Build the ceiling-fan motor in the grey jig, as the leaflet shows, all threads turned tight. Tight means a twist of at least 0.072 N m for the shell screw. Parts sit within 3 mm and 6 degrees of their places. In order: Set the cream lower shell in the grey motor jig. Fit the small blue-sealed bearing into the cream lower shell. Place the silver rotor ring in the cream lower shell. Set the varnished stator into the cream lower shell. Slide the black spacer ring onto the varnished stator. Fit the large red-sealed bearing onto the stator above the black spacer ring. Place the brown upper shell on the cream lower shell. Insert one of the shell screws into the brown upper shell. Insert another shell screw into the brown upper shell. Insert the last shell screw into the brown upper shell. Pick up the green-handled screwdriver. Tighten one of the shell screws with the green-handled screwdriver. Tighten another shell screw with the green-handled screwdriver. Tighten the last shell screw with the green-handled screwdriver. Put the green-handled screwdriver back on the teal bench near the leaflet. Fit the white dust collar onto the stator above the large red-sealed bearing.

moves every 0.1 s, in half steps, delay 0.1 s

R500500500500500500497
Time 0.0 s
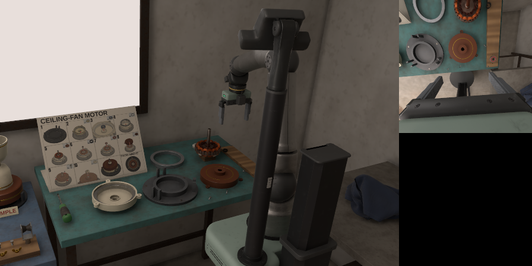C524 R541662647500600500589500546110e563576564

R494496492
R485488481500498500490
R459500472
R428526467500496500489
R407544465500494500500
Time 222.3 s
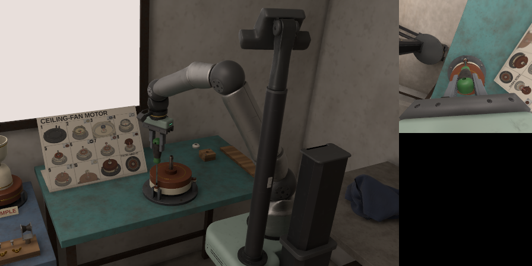C524 R467678607500600500422500562032e520586541

R494508499500620500500e468522471
R496506498500620500500e467526470
R498506497501622502500
R500506500499622503500e463530467
R498506504498620501500
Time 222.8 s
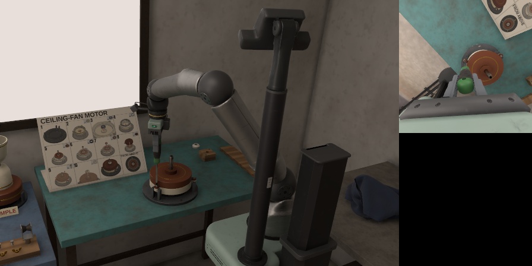C524 R467678607501600500522499598032e512591533

R496506501500620500500
R500506500501620502500e460542467
R500506500501620502500
R498506501500622500500
R497506499502622499500e460548474
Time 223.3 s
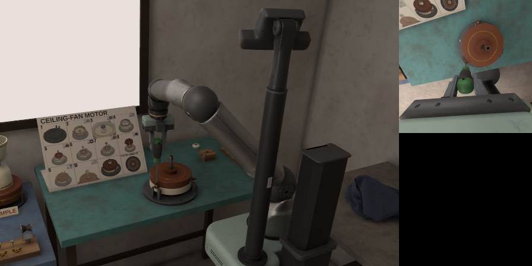C524 R467678607500600499597500523032e501601526

R501506497503620501500
R501506497503620501500e464552476
R502506499501620502500
R500506500500620500500e467554484
R498506497502612499500
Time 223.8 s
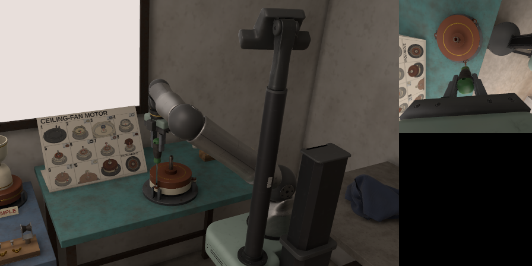C524 R467678607500600499563500422032e492613521

R498506497502570499500
R498506497502526499500
hold
R500506500500502500500
R500504500500500500500
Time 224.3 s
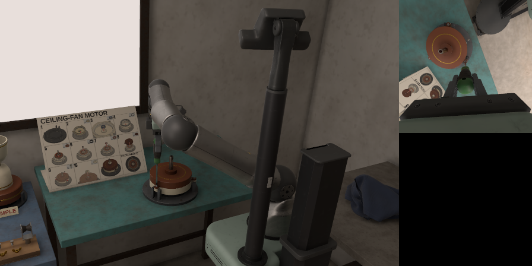C524 R467678607500600500514500401032e488620519

R500498500500494500500
R498490501500480500500
R498490501500442500500e512478506
R498494501500404500500e520464508
R498498501500386500500
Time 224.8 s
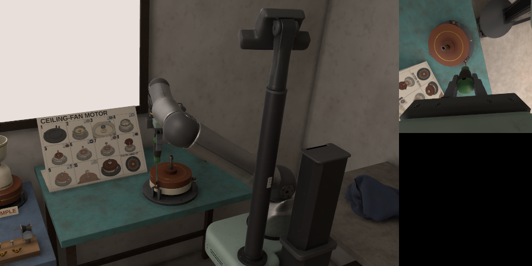C524 R467677607500600500536500407032e490617520

R498498501500384500500e532454514
R499500498500384500500
R499500498500384500500e534456518
R500498500500384500500
R497500499500384500500e534458525
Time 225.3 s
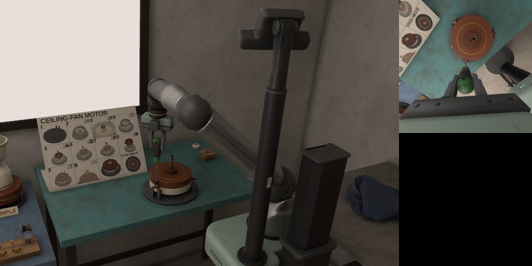C524 R467677607500600500599500489032e499604524

R499498498500384500500
R499498498500384500500e537464528
R499500498500384500500
R499500498500384500500e535470529
R502498499500384500500
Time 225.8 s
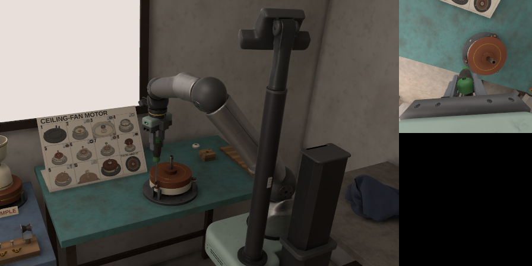C524 R466677607500600500555500584032e509594531

R502500499500384500500e532474529
R501500497500384500500
R501500497500384500500e529480528
R500498500500384500500
R502500499500384500500e525486526
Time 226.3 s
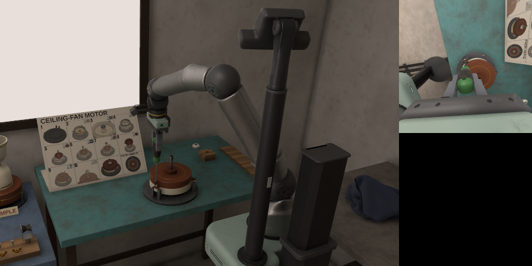C524 R467677606500600500450500586032e518587539

R503500501500384500500
R503500501500384500500
R500498500500384500500e519490521
R500500500500392500500
R500508500500432500500
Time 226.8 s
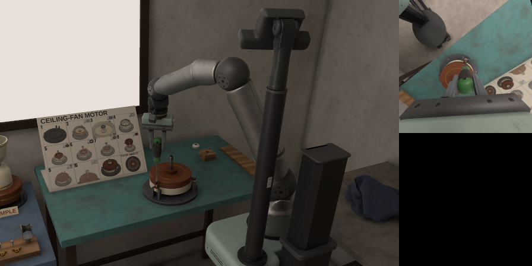C524 R467677606500600500400500494032e525583546

R502514503498486501500
R499512498500546500500e486508490
R498508497500594500500e480510478
R496508498500616500500e477512474
R498508501498620501500e476512475
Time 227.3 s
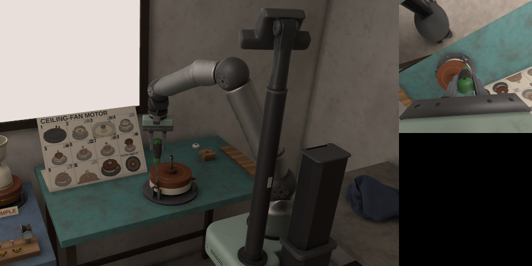C524 R467678607500600500400500500032e523584545

R498508501498620501500e475514474
R496508498500620500500e472516471
R496506498500620500500e468518468
R496506498500620500500
R496506501500622500500e467524470
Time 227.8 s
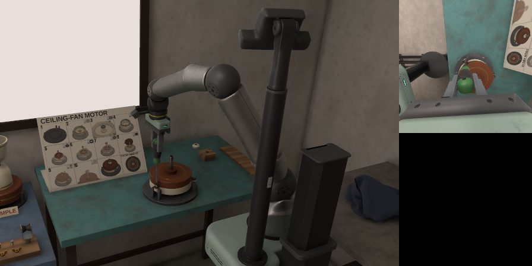C524 R467678607500600500456500590032e516588538

R499506498501622502500e463530467
R499506498501620502500
R499506498501620502500e461534469
R498506504498620501500
R499506503498620501500e459542472
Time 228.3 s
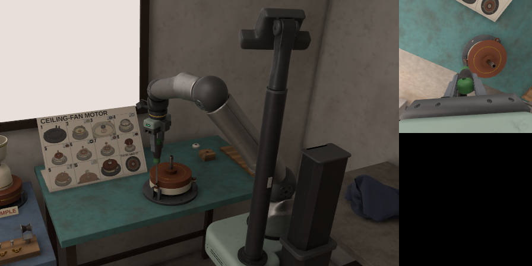C524 R467678607500600500562500579032e507595530

R500506500501620502500
R498506497503620501500e461548469
R498506501500620500500
R498506501500620500500e461550479
R501506497503620501500
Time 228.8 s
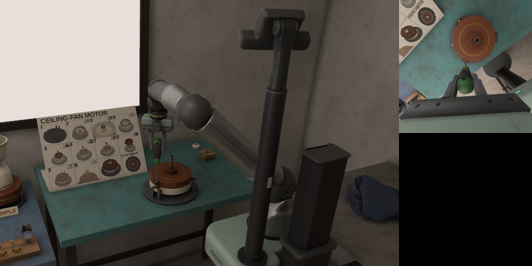C524 R467678607500600499598499479032e497606524

R501506497503622501500e467552477
R501506502500622500500
R500506500500612500500e470550489
R499506498502570499500
hold
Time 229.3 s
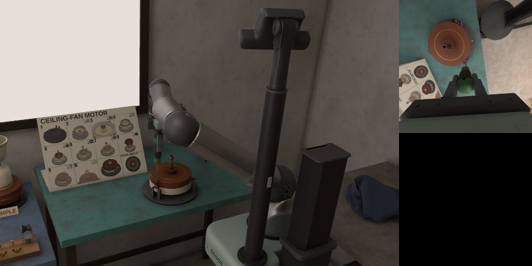C524 R468678607499600499525499403032e489619520

R499506498502506499500
R499506498
hold
R500504500500500500500
R500498500500492500500
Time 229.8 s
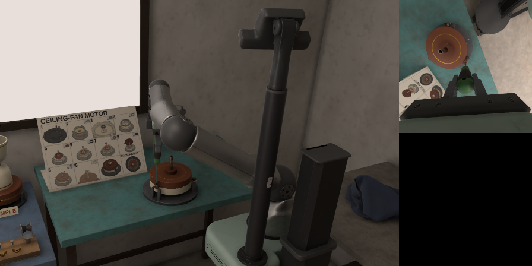C524 R467678607500600500514500401032e488620519

R500490500500478500500
R498490501500442500500
R497494502500404500500e523462508
R498498501500388500500
R497500499500384500500e531454513
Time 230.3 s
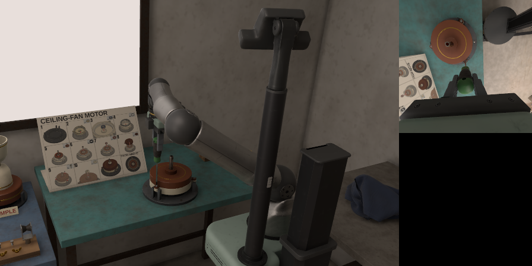C524 R467677607500600500555500416032e491615520

R500498500500384500500
R497498499500384500500e534456518
R499498498500384500500
R499500498500384500500e535460522
R499500498500384500500
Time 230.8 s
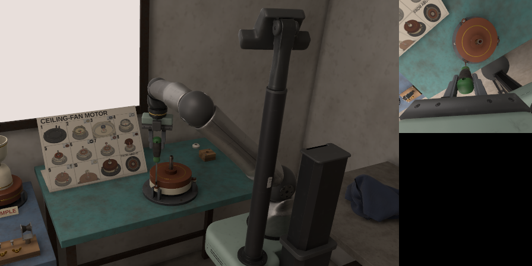C524 R467677607500600500599500511032e501602525

R499500498500384500500e537462528
R499498498500384500500
R499500498500384500500e535468529
R502500499500384500500
R503500498500384500500e533476530
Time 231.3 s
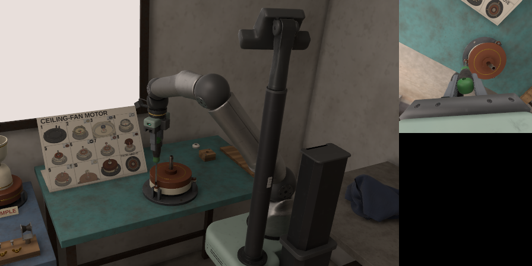C524 R466677607500600500535500594032e511592532

R501498497500384500500
R499498498500384500500e529482528
R501498502500384500500
R502500499500384500500e525484526
R502500499500384500500
